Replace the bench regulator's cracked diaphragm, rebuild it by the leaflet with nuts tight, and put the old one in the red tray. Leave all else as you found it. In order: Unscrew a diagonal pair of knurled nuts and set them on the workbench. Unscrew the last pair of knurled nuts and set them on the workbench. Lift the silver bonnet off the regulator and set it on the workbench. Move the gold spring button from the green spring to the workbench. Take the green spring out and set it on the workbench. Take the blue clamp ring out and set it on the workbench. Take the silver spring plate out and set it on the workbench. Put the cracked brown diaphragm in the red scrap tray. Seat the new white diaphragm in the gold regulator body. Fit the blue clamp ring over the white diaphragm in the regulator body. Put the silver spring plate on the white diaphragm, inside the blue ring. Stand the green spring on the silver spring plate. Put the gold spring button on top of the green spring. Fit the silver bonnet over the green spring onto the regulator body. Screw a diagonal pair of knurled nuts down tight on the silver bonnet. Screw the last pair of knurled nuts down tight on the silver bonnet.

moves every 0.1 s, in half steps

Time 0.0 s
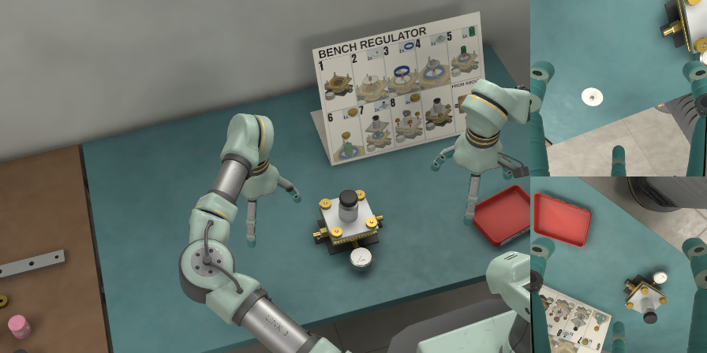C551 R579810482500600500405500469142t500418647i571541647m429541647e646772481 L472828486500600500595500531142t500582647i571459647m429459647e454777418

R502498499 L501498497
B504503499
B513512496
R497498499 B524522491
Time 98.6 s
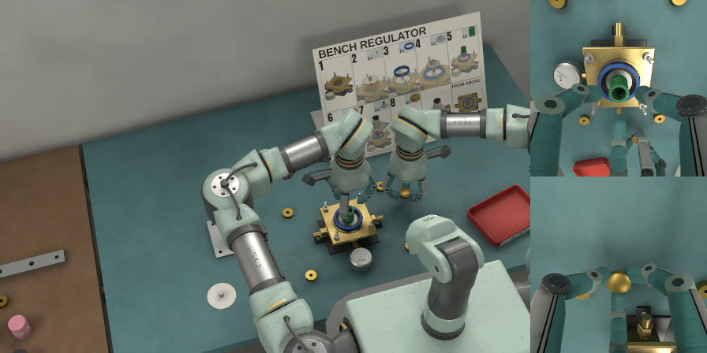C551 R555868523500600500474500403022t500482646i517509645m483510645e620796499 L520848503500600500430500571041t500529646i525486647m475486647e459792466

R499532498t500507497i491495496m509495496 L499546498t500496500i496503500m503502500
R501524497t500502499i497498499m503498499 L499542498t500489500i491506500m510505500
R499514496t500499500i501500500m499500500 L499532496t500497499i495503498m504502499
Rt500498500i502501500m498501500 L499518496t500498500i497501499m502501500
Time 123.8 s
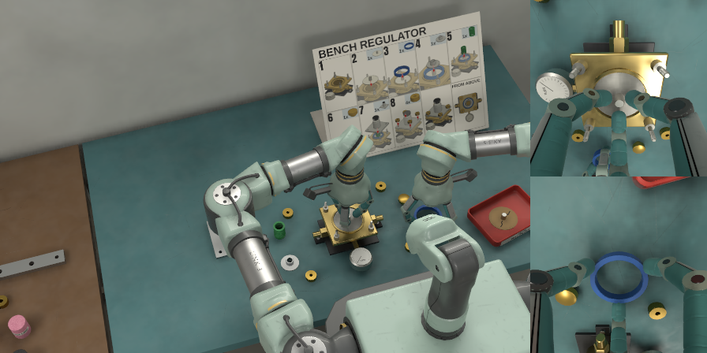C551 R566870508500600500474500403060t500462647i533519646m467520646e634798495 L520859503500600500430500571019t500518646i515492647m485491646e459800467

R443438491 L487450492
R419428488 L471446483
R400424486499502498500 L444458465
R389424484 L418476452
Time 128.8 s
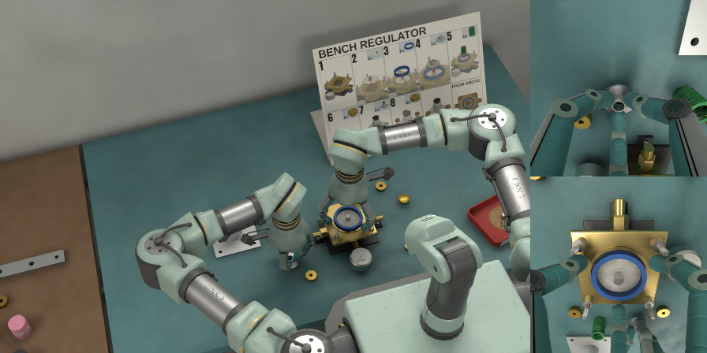C551 R520859503500600500474500403077t500453647i540523647m460523647e590792501 L486871483500600500430500571014t500515646i513493646m486492647e428806444

R515436507t500504499i495497499m505497499 L551424528
R532436514t500503500i497498500m503498500 L571412539
R562454533t500502500i497498500m503498500 L589406548
R589474548t500505499i495497499m505497499 L599408551m505503497
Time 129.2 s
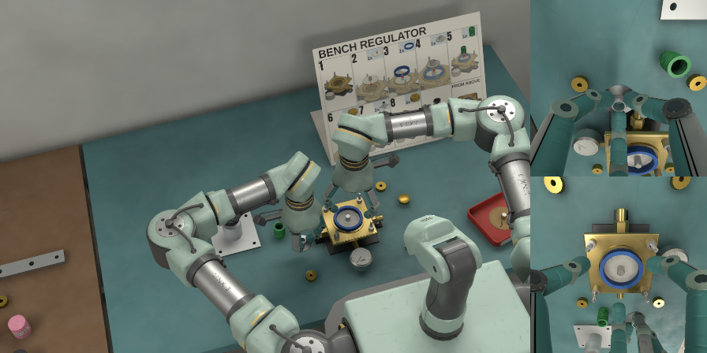C551 R524850505500600500474500403069t500457647i537521647m463521646e594786501 L495859489500600500430500571014t500515646i513493646m486492647e435799452

R609498559t500502500i499500500m501500500 L604412555
R615516561t500504499i495497499m505497499 L605418556
R613536561t500502501i498499501m502499501 L600432553
R605550556t500504501i496498501m504498501 L588448546
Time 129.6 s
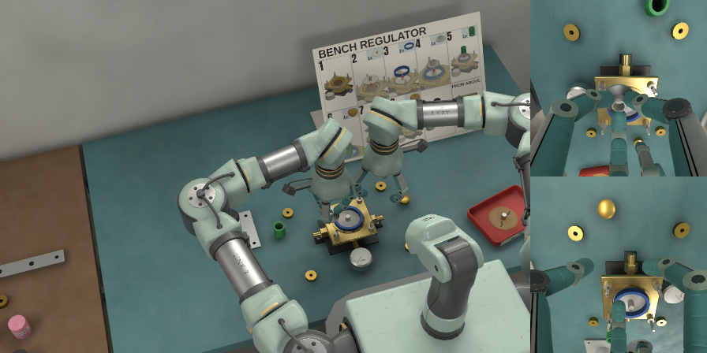C551 R541851515500600500474500403059t500461646i532519646m468519646e610786500 L511846498500600500430500571014t500515646i513493646m487493646e451790462

R589560548t500504501i496498501m503498501 L564472533
R568560535t500505500i495497500m504497500 L541490520
R544554521t500506500i495497500m505497500 L518500509
R522540511t500506500m505497500 L507502503
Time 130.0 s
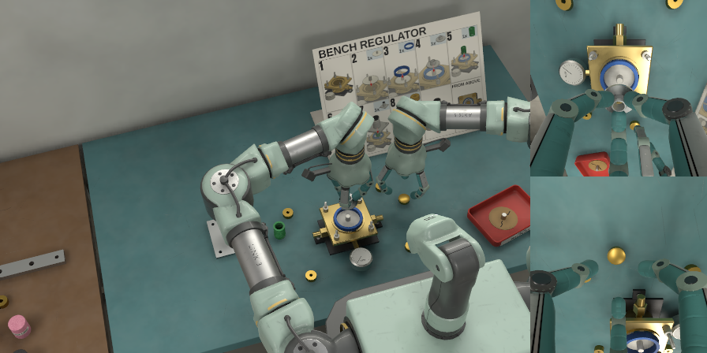C551 R554861522500600500474499403049t500467647i527516647m472516647e619792499 L520843503500600500430500571014t500515646i513493646m487493646e460788466

Rt500503499i496497499m504498499
R502510499t500505499i493496498m507496498
R501502497t500501500i499500500m501500500
hold
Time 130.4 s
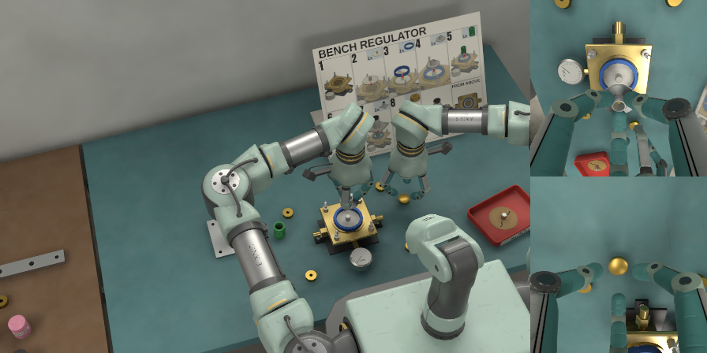C551 R555864523500600500474500403037t500473646i522513646m477513646e620794499 L520843503500600500430500571014t500515646i513493646m487493646e460788466

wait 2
Ri501500500m499500500
R498496497
R495496496 L497496495
hold
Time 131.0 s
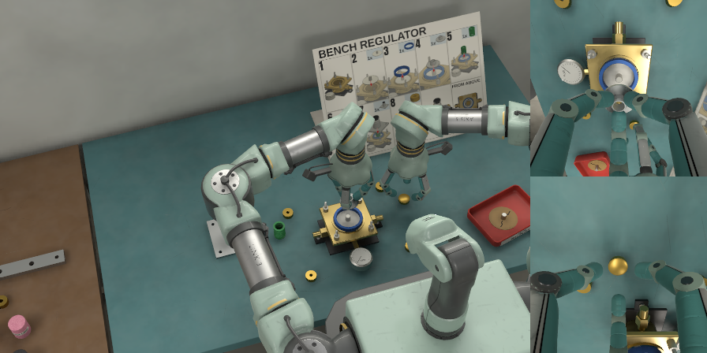C551 R555864522500600500474500403041t500472647i525514647m475514647e620794499 L520843503500600500430500571014t500515646i513493646m487493646e460788466

hold
hold
hold
L499510498
L499526498500502500500
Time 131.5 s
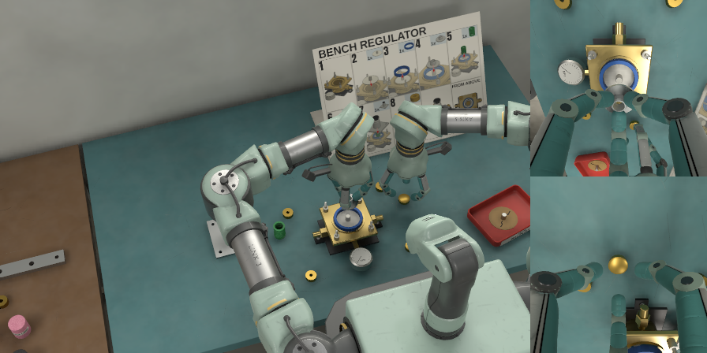C551 R554864522500600500474500403041t500472647i525514647m475514647e620794499 L520843503500600500430500571014t500515646i513493646m487493646e460788466

L498548497e501546504
L498562497e501556504
L498564497e498554501
L499556498
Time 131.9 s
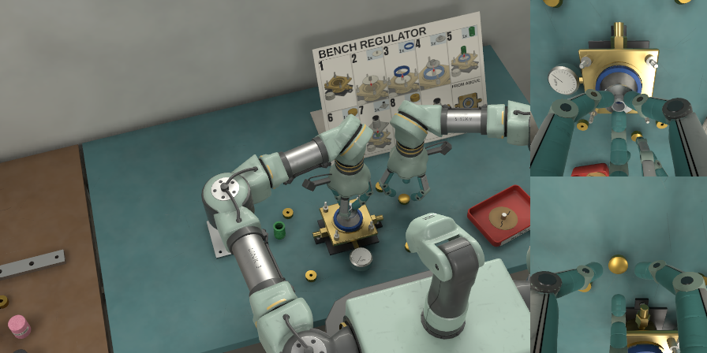C551 R554864523500600500474500403041t500472647i525514647m475514647e620794499 L520853503500600500430500572014t500515646i513493646m487493646e459795467

L501542497
L501526497
L501514497
hold
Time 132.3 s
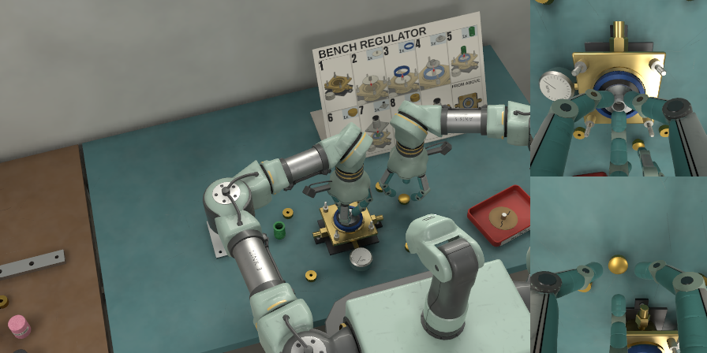C551 R554864522500600500474500403041t500472647i525514647m475514647e620794499 L520858503500600500430500572014t500515646i513493646m487493646e459799467

hold
Lt500497499m504504497
hold
hold
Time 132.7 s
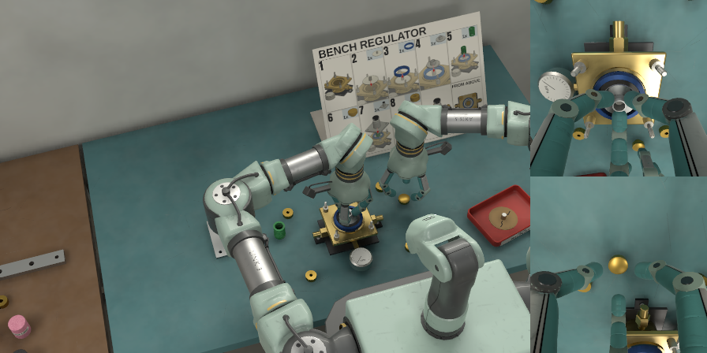C551 R554864522500600500474500403041t500472647i525514647m475514647e620794499 L520858503500600500430500572014t500516646i513493646m486493646e459799467

L498500497
L498506497
L498510497
L501512497t500497499i497502498m503502499
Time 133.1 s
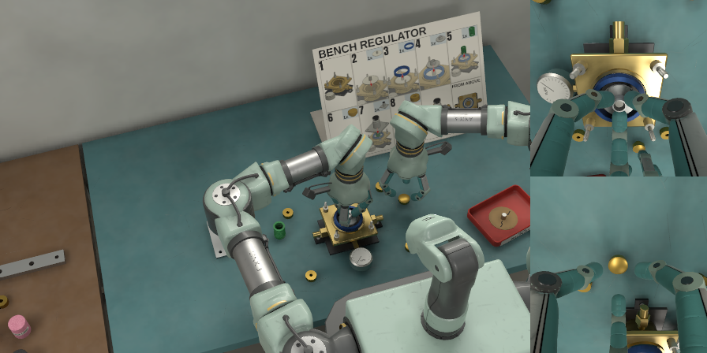C551 R554864522500600500474500403041t500472647i525514647m475514647e620794499 L520860503500600500430500572014t500516646i513493646m486494646e459800467

L501508497t500499500i499501500m501501500
L501504497t500501500i501500500m499500500
Lt500502500i502499500m498499500
hold
Li501499500
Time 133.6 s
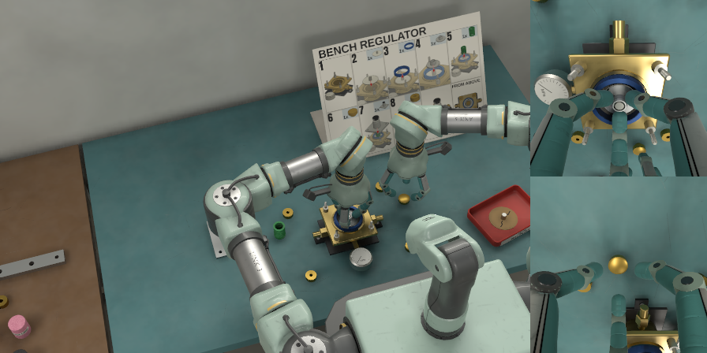C551 R554864522500600500474500403041t500472647i525514647m475514647e620794499 L520861503500600500430500572018t500518646i514492646m484492646e459801467

Lt500501500m500500499
L499494498
L499488498t500501500
L499474498t500501500i501499500
L496462498t500503500i504497500m497498501
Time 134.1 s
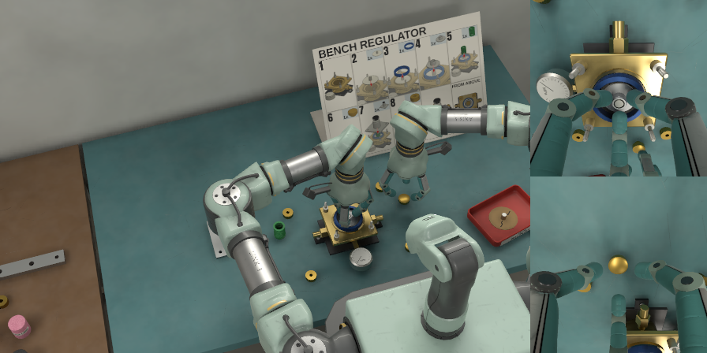C551 R554864522500600500474500403041t500472647i525514647m475514647e620794499 L520859503500600500430500572019t500519646i515492646m484493645e459800467

L483456497t500503500m497497501
L464454498t500504500i505497500m496496501
L431460499t500504500i504498500m496497501
L401470498t500504500i504498500m496497500
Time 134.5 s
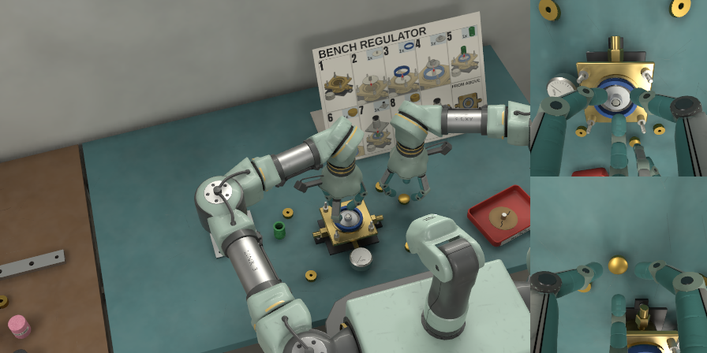C551 R554864522500600500474500403041t500472647i525514647m475514647e620794499 L514852503500600500430500572031t500524646i520488646m480489646e456795465

L380482498t500504500i504498500m496497500
L372494498500498500500t500504500i504498500m496498500
L372508498t500503500i503498500m497498500
L377520498t500502500
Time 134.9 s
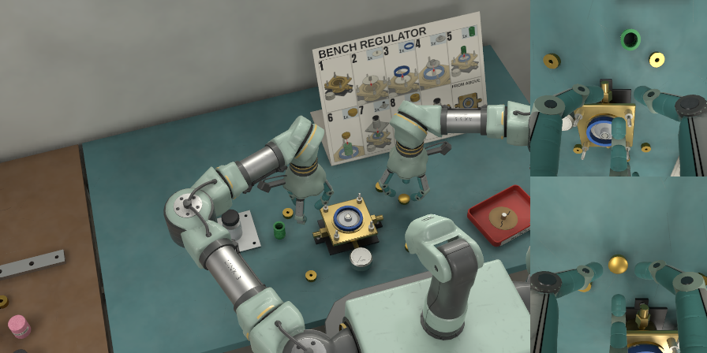C551 R554864522500600500474500403041t500472647i525514647m475514647e620794499 L494852503500600500430500571040t500528646i524486646m476486646e442793457

L394534498
L416544498
L447542498
L472534498
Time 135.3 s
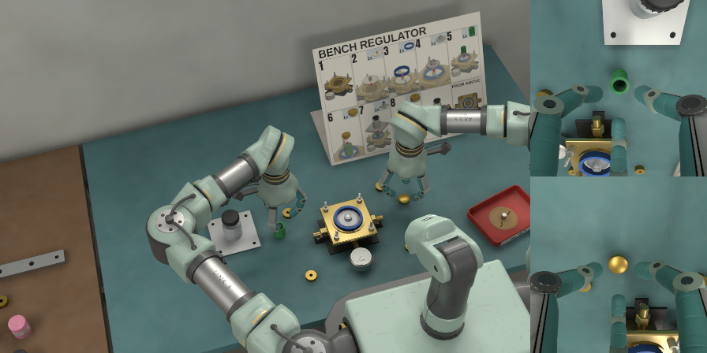C551 R554864522500600500474500403041t500472647i525514647m475514647e620794499 L480859503500600500430500571041t500529646i525486646m475486646e434797450

L489520498
hold
hold
hold
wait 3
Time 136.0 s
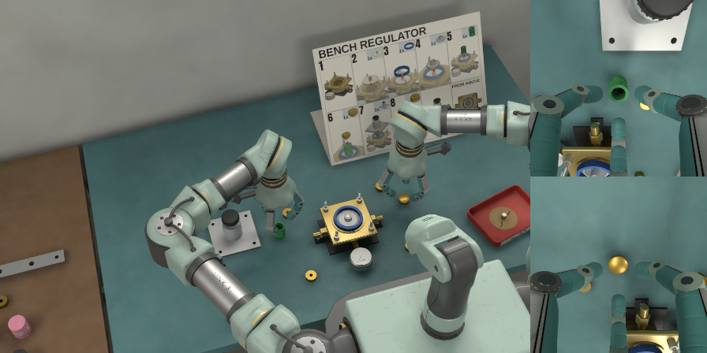C551 R554864522500600500474500403041t500472647i525514647m475514647e620794499 L480861503500600500430500571041t500529646i525486646m475486646e433798450

L504496499
hold
hold
hold
hold
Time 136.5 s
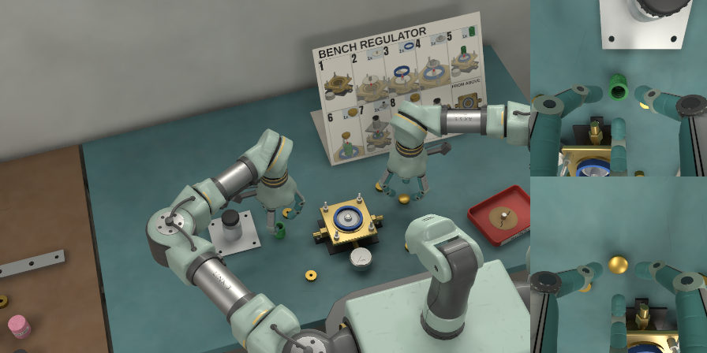C551 R554864522500600500474500403041t500472647i525514647m475514647e620794499 L480861503500600500430500571041t500529646i525486646m475486646e433798450

L501508497
L501520497
L501538497
L501546497t500496500i497502500m503502500
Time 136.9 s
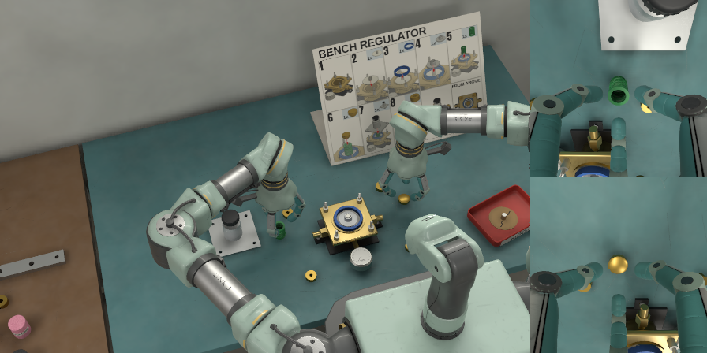C551 R554864522500600500474500403041t500472647i525514647m475514647e620794499 L480864503500600500430500571041t500529646i525486646m475486646e433800450

L501544497t500489500i491506500m509506500
L501532497t500497499i496502499m504502499
L501518497t500498500i498501500m501501500
Lt500498500i498501500m502501500
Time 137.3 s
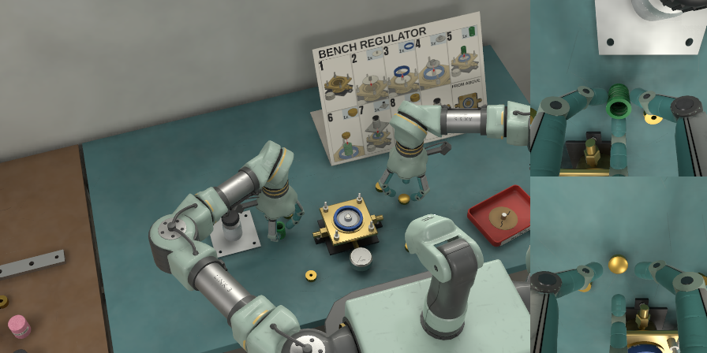C551 R554864522500600500474500403041t500472647i525514647m475514647e620794499 L480870503500600500430500571029t500523646i520489646m480489646e434804450

Lt500495499i496503499m504502499
Lt500498500i498501500m502501500
hold
L501496497t500496499i495503498m505503498
L501488497t500493497i491505496m509505496
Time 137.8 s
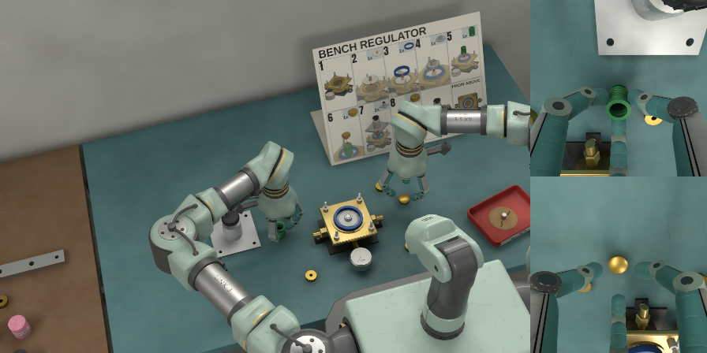C551 R554864522500600500474500403041t500472647i525514647m475514647e620794499 L480870503500600500430500571024t500520646i518490646m482490646e434804450

L503476498
L513458498
L530442498i492505496
L559428498
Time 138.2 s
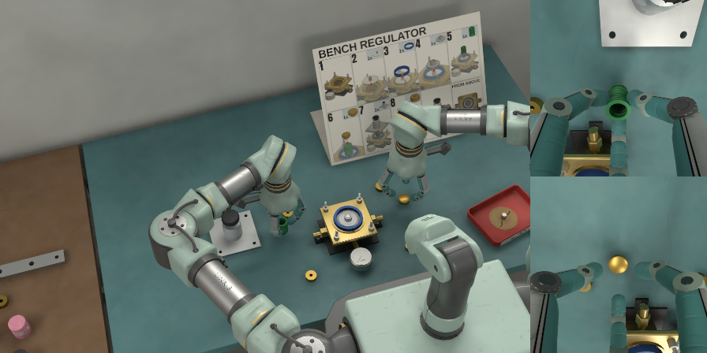C551 R554864522500600500474500403041t500472647i525514647m475514647e620794499 L482864503500600500429500571023t500519646i517490646m483490646e434801451

L583418496t500494498i491506496
L603414497t500494497m509505496
L613416497
L619422496t500493497
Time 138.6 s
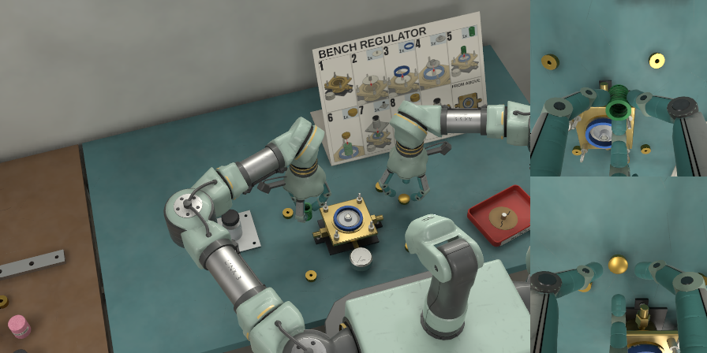C551 R554864522500600500474500403041t500472647i525514647m475514647e620794499 L498851503500600500430500571023t500519646i517490646m483491646e442794457

L619430496
L611442496
L597458496
L573478496
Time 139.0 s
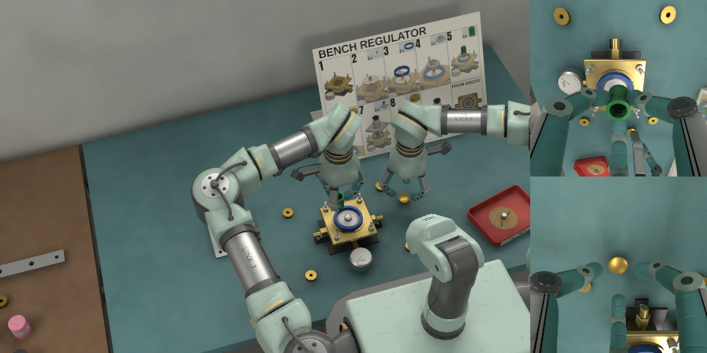C551 R554864522500600500474500403041t500472647i525514647m475514647e620794499 L516842503500600500430500571023t500519646i517490646m483491646e455788464

L547496497
hold
L508502497
hold
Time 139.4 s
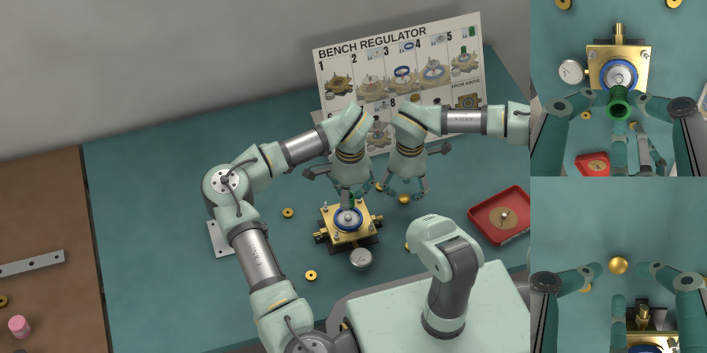C551 R554864522500600500474500403041t500472647i525514647m475514647e620794499 L520843503500600500430500571023t500519646i517490646m483491646e460788466

L501498497
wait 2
R502508499 L499508498
R502520499 L498520497500502500500
R502536499 L498538497
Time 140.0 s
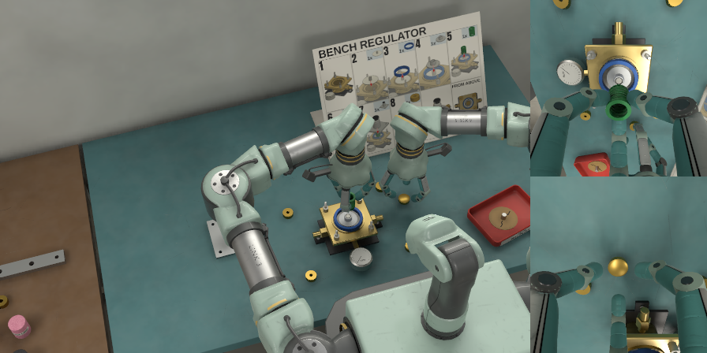C551 R555866522500600500474500403041t500472647i525514647m475514647e620795499 L520845503500600500430500571023t500519646i517490646m483491646e460789466

R500546500t500504500i496498500m504498500 L498548497
R499542498t500511500i490494500m510495500 L499550498i491507495m510504495
R499532498t500503499i495497499m504498499 L499544498
R501516497t500502500i498499500m502499500e496514501 L499532498e501534502
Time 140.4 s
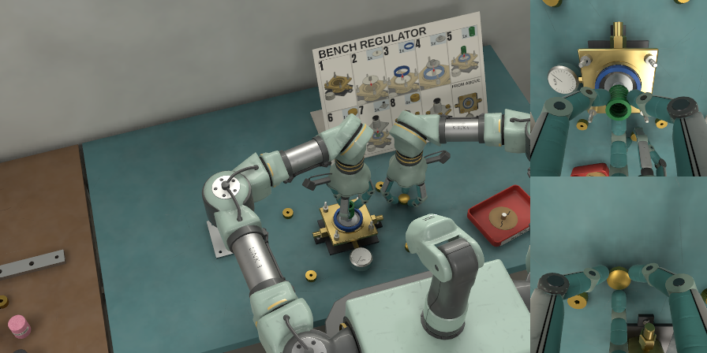C551 R555873523500600500474500403027t500478646i518511646m481511646e619799499 L520853503500600500430500572023t500519646i517491646m483490645e460794467

Rt500501500i498499500m501499500 L499520496
Rt500506499i494496498m506496498 L499510496
Rt500508497i490494496m510494496
Rt500509497i489494495m511494495
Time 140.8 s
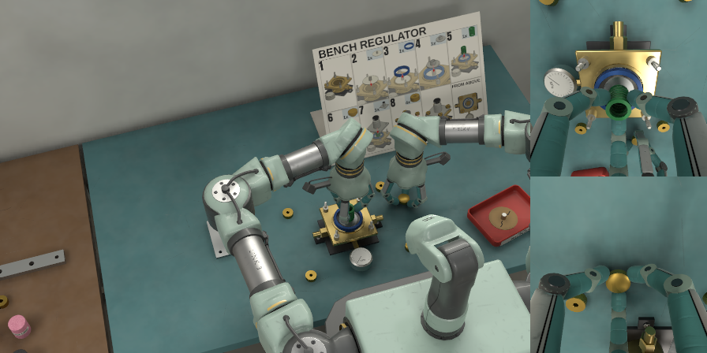C551 R555874523500600500474500403023t500480646i516510646m483510646e619800499 L520855503500600500430500572023t500519646i517491646m483490645e459797467

Ri490494495
Rt500508497
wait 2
Li491505495m508504496
hold
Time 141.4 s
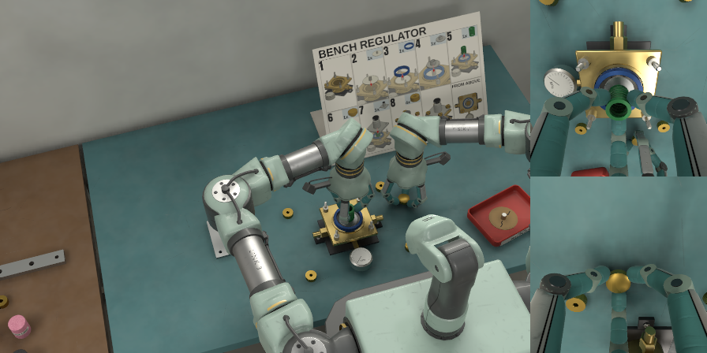C551 R555874523500600500474500403023t500481646i516510646m483510646e619800499 L520855503500600500430500572023t500519646i517491646m483490645e459797467

L498498497
hold
hold
L499504498
R499494498 L499508498t500495498i493504497m507503497
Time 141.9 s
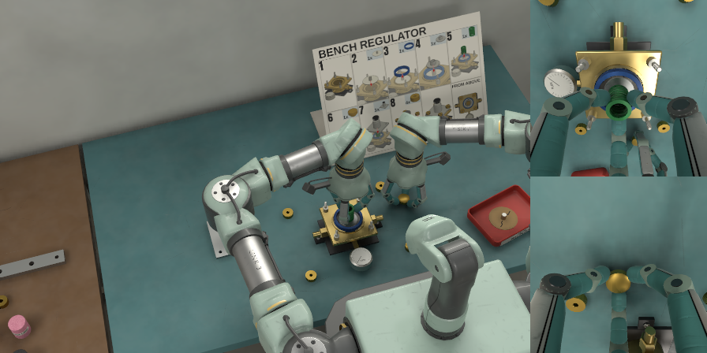C551 R555874523500600500474500403023t500481646i516510646m483510646e619800499 L520855503500600500430500572023t500519646i517491645m483490645e459797467

L499510498t500498499i498501499m502501499
R499492498 Lt500501500i501500500m499500500
R498492497 Lt500502500i502499500m498499500
R499490496 Lt500503500i503499500m497498500
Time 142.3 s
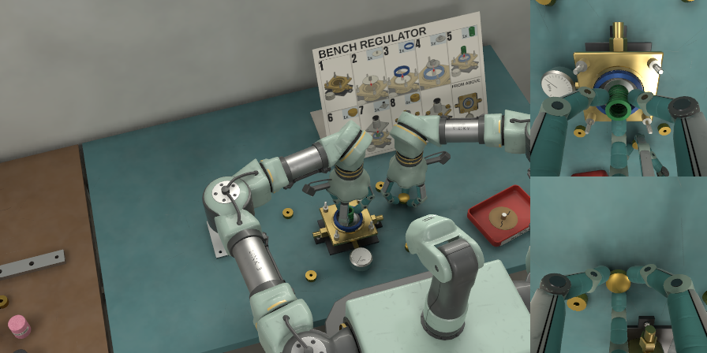C551 R555873523500600500474500403023t500481646i516510646m483510646e619799499 L520857503500600500430500572026t500521646i518490646m481490646e459798467

Lt500504500i503498500m497498500
R501492497
R499492498 L501494497t500503500i502499500m498499500
R499492498 L501486497i502499501m498499501
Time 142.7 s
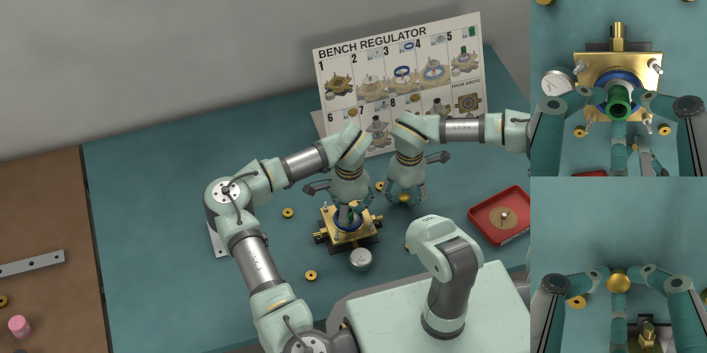C551 R555872523500600500474500403023t500481646i516510646m483510646e620799499 L520857503500600500430500572033t500525646i521488646m479488646e459798467

R499490498 L501472497t500502501
R498488497 L496460498t500504501i504498501m496498501
R489470491 L481456496i503498500m497498500
R473448482 L459458497t500504500i504498500m497498500
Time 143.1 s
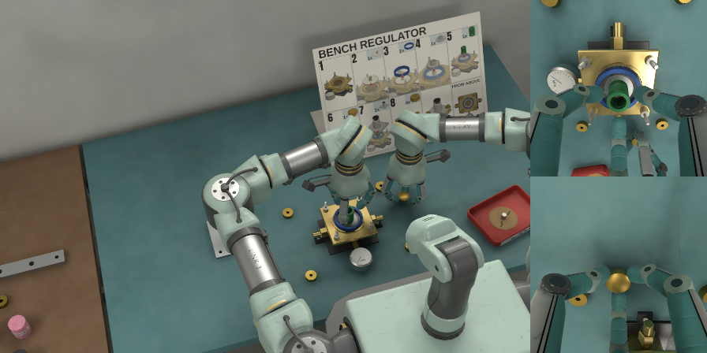C551 R554871523500600500474500403023t500481646i516510646m483510646e619798499 L519852503500600500430500572041t500529647i524486647m475486647e459795466

R450424469 L426464498t500504500i504498500m496498500
R428410455 L397472498i503498500m497498500
R409404446 L376480501t500504500i504497500m496497500
R401406442 L366486500i503498500m497498500
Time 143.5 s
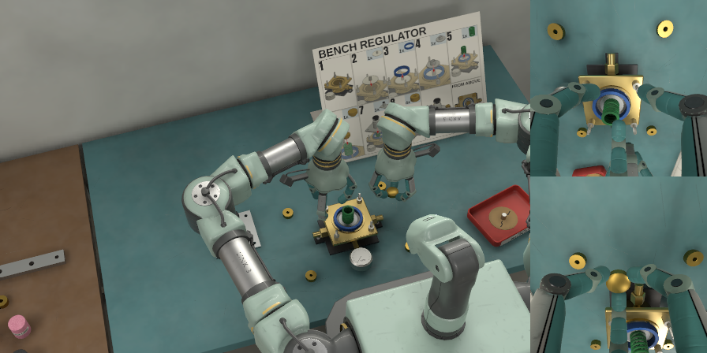C551 R545858517500600500474500403023t500481646i516510646m483510646e612791500 L506847503500600500430500572050t500533647i528484647m472484647e449791461

R399410439i491494495m509493495 L364492500t500503500m497498500
R399418439 L361496499
R406430441 L361500499
R415448447 L362504501
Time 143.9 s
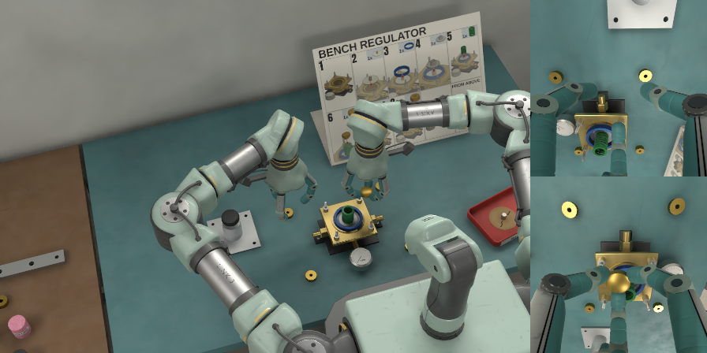C551 R529845508500600500474500403022t500480646i516509646m483509646e598783500 L483847503500600500430500572055t500536647i530482647m469482647e435790451

R437470461 L364508500
R459490472 L369512501501498502500
R481500486 L381518500
L401520501
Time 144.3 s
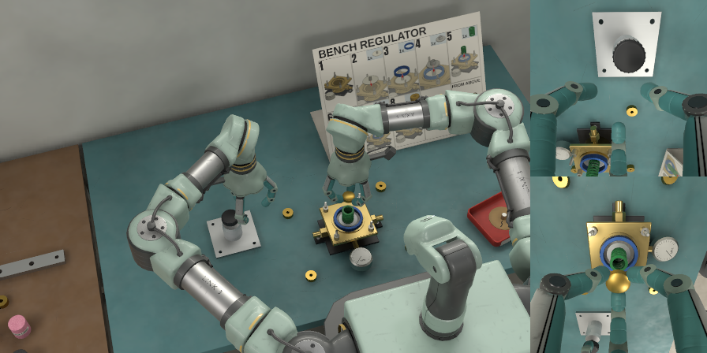C551 R520842503501600500474500403022t500480646i516509646m483509646e590781499 L462849504500600500430500571055t500536647i530482647m469482647e426790442

R501500497 L430522497
L457520498
L479514498
Rt500508496i492494496m510495496
